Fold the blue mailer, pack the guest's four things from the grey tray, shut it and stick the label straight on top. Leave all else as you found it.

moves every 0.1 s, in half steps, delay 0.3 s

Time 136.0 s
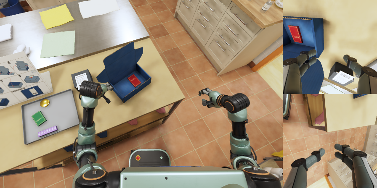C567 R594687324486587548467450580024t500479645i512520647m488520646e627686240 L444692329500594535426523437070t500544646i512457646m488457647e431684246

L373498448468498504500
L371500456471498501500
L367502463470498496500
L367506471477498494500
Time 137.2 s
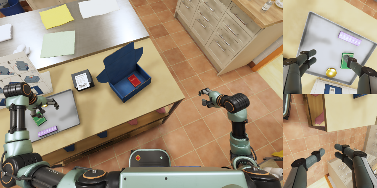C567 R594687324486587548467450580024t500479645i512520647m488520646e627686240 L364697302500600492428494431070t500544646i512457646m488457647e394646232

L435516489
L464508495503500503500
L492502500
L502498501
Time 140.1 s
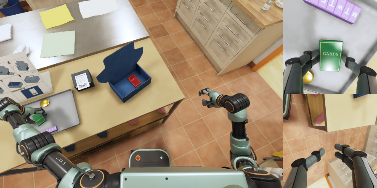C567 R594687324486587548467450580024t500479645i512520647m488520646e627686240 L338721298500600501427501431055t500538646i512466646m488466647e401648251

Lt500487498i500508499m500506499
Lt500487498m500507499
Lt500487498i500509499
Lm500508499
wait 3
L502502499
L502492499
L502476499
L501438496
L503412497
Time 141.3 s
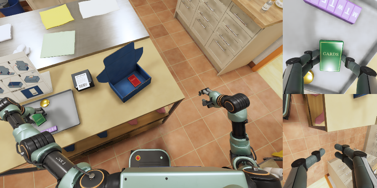C567 R594687324486587548467450580024t500479645i512520647m488520646e627686240 L338721298501600501427501431053t500537645i512467646m488467646e401648251

L503432495
hold
L504494499
hold
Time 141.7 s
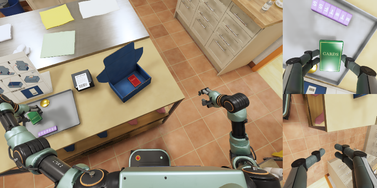C567 R594687324486587548467450580024t500479645i512520647m488520646e627686240 L338709298500600501427501431053t500537645i512467647m488467647e398647245

hold
hold
hold
L502496494
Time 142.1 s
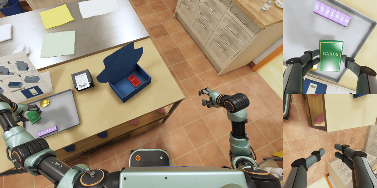C567 R594687324486587548467451580024t500479645i512520647m488520646e627686240 L339708298501600501427501431053t500537645i512467647m488467647e398646244

L502496494
hold
hold
L529464501497500497500
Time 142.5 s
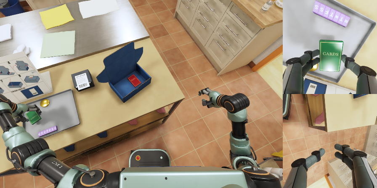C567 R594687324486587548467450580024t500479645i512520647m488520646e627686240 L338708297501600501427501431053t500537645i512467647m488467647e398646244

L560436508495500495500
L598438511492502492500
L624454516488502491500
L630466518490500497500
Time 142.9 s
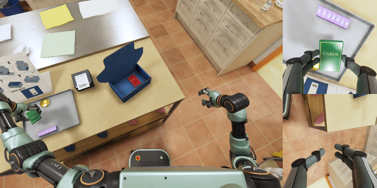C567 R594687324486587548467451580024t500479645i512520647m488520646e627686240 L342703298502600500427501431053t500537645i512467647m488467647e397646242

L626470517494500507500
L630474516496502514500
L636474517500502516500
L641480521507502514500
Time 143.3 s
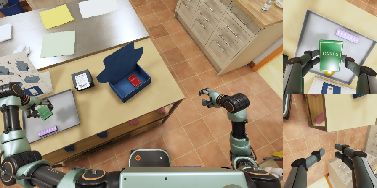C567 R594687324486587548467450580024t500479645i512520647m488520646e627686240 L366694302503600493427498432053t500537645i512467647m488467647e394645233

L643486523517502507500
L639492530524502496500
L635496538526502488500
L628498548525500482500
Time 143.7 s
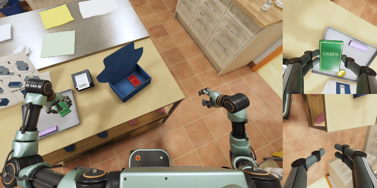C567 R594687324486587548467450580024t500479645i512520647m488520646e627687240 L394690306492600495426491433053t500537645i512467647m488467647e395647231

L622500557524500479500
L621502567526502480500
L615502574525502484500
L605502573524500496500
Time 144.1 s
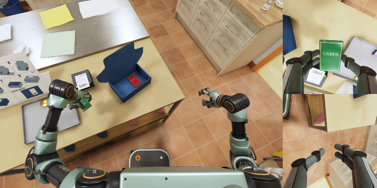C567 R594687324486587548467450580024t500479645i512520647m488520646e627687240 L421690315500599514426509433053t500537645i512467647m488467647e402660235

L597504571521498506500
L589504569515498512500
L587504570505498514500
L585506570492500514500
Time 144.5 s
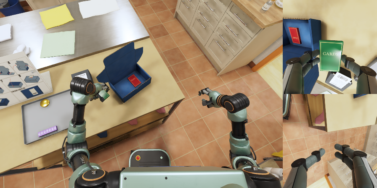C567 R594687324486587548467450580024t500479645i512520647m488520646e627687240 L445691331508595530427526437053t500537645i512467647m488467647e425680248

L583510569482500514500
L581514569474500512500
L567534559473502509500
L540568535473502507500
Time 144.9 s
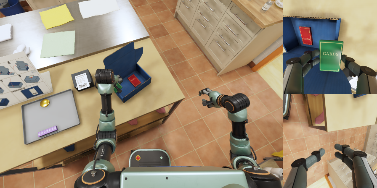C567 R594687324486587548467450580024t500479645i512520647m488520646e627687240 L463692347499595530425520436053t500537645i512467647m488467647e460685263

L513596512479500503500
L499604502
L495588497498500499500
L497560495
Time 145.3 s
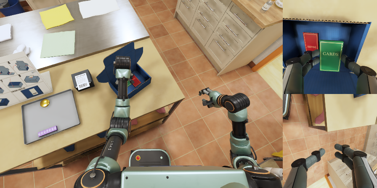C567 R595687324486587548467450580024t500479645i512520647m488520646e627686240 L475703357493599510424501435053t500537645i512467647m488467647e477675276

L499532498
hold
hold
hold
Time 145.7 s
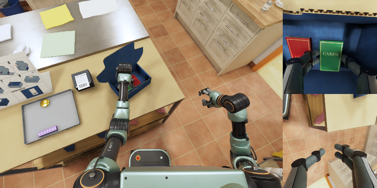C567 R594687324486587548467450580024t500479645i512520647m488520646e627686239 L475719357493599507424500435053t500537645i512467647m488467647e477676275

hold
hold
hold
L496500499
hold
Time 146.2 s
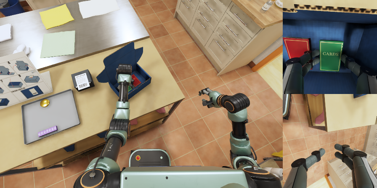C567 R594687324486587548467450580024t500479645i512520647m488520646e627686240 L475720357493599508424500435053t500537645i512467647m488467647e477677274

L496500499
hold
hold
L499496498t500490499i500508498
Lt500496500i500504500m500503500
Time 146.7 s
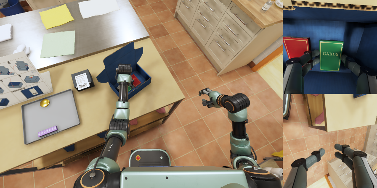C567 R594687324486587548467450580024t500479645i512520647m488520646e627686240 L475720357493599508424500435053t500537645i512467647m488466647e476677274

L499496498t500501500i500499500m500499500
L499494498t500502500i500498500m500498500
L499484498t500503500i500497500m500497500
L501468498t500504500i500496500m500496500
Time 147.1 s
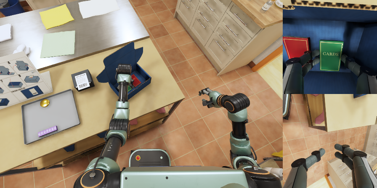C567 R594687324486587548467450580024t500479645i512520647m488520646e627686240 L475720357493599508424500435054t500537645i512467646m488467647e476677274

L501434498t500507500i500491500m500491500
L497402497504500501500t500505500
L488392491515502500500
L475404479527506499500
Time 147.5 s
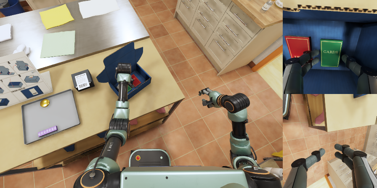C567 R594687324486587548467450580024t500479645i512520647m488520646e627686240 L475717357493599508424500435060t500540645i512464647m488464647e476676275

L443440458533512500500
L416470443537518501500
L396486431528526505500
L386488429514530508500
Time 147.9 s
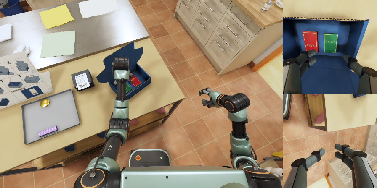C567 R594687324486587548467450580024t500479645i512520647m488520646e627686240 L472697356494598519423507437072t500545645i512456647m488456647e476677274

L383490432499530510500
L379492435487530511500
L377494441481532509500
L376496447477532508500
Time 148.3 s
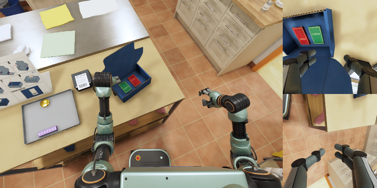C567 R594687324486587548467450580024t500479645i512520647m488520646e627686240 L453692344496592539413516453072t500545645i512456647m488456647e453687258

L373498456481532508500
L369500463488534507500
L369508470494532507500
L372518475498530506500
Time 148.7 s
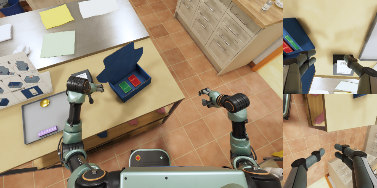C567 R594687324486587548467450580024t500479645i512520647m488520646e627686240 L427691331496596529404505473072t500545645i512456647m488456647e419675246

L375530480501528504500
L377540482503528505500
L378548484503526505500
L382550485503524505500
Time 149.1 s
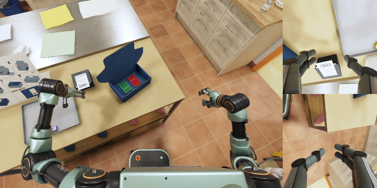C567 R594687324486587548467450580024t500479645i512520647m488520646e627686240 L400694325498597524400499496072t500545645i512456647m488456647e399656234

L414540490501518504500
L464518495501510502500
L497502497
hold
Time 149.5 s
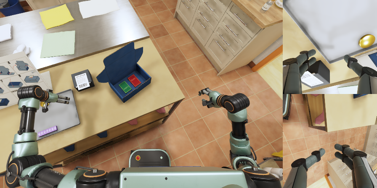C567 R594687324486587548467450580024t500479645i512520647m488520646e627686240 L374703322500597525401497515072t500545645i512456647m488456647e396650231

L505496497
hold
hold
L504496499
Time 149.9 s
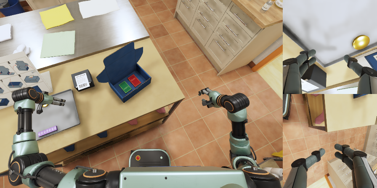C567 R594687324486587548467450580024t500479645i512520647m488520646e627686240 L369706321501597526402496519072t500545645i512456647m488456647e396651232

L506496500
hold
hold
hold
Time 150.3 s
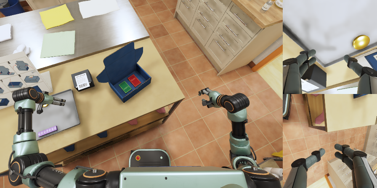C567 R594687324486587548467450580024t500479645i512520647m488520646e627686240 L369706322501597526402495519072t500545645i512456647m488456647e396651232

R501496498 L501494498
R502486499e498488501 L501484498e501490502
R502470499e500470500 L501468496e501474502
R503456497e499458502 L503454497e501460502
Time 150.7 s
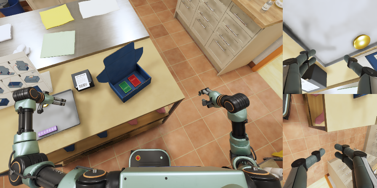C567 R594687324486587548467450580024t500479645i512520647m488520646e627686240 L369706322501597526402495519072t500545645i512456647m488456647e397651232

R503448497e500454506 L503446497e499456502
R503444497e500454508 L503444497e499454502
R502452499e499456504 L502450499e501458502
R501460498e497460497 L502460499e503462503
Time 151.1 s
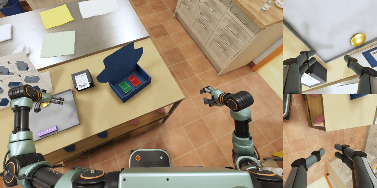C567 R594680324486587548467450580024t500479645i512520647m488520646e627681240 L369699322501597526402495519072t500545645i512456647m488456647e396646232

R501476498e494468490 L501474496e505472503
L501488496
hold
hold
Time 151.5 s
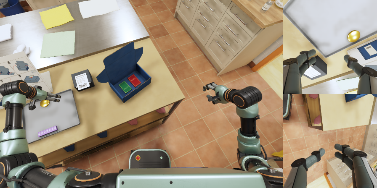C567 R594671324486587548467450580024t500479645i512520647m488520646e627672241 L369690322501597526402495519072t500545645i512456647m488456647e396636232

R502496499
hold
B500503496
B501512483
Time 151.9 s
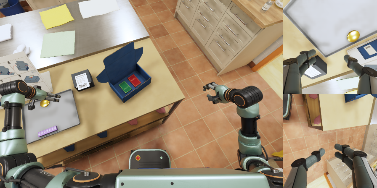C567 R594671324486587548467450580024t500479645i512520647m488520646e627670240 L369689322501597526402496519072t500545645i512456647m488456647e397635232

B503524465
B505534449
B506539443
B506536447
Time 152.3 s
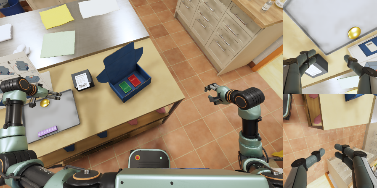C567 R596671322487587548470450581024t500479645i512520647m488520646e626670238 L371688327501597526403495522072t500545645i512456647m488456647e395634234

B504528460
B502515477
hold
hold
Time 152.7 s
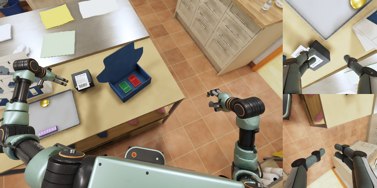C567 R596670314495587549482451585024t500479645i512520647m488520646e615670225 L375690353506597525407496537072t500545645i512456647m488456647e387635257

hold
hold
hold
hold
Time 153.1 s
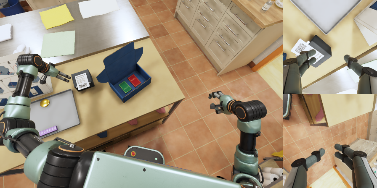C567 R599671311496587550484450585024t500479645i512520647m488520646e613669221 L378689356506597525408495539072t500545645i512456647m488456647e385634263

hold
hold
hold
hold
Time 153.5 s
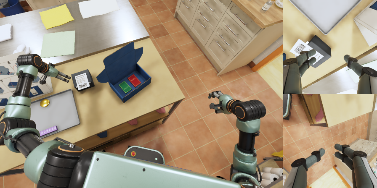C567 R597670312496587550484451585024t500479645i512520647m488520646e612670222 L377690357506597525408496539072t500545645i512456647m488456647e386635263

L462518471492488500500
L424538445484478498500
L405544428482472499500
L408538424482472499500
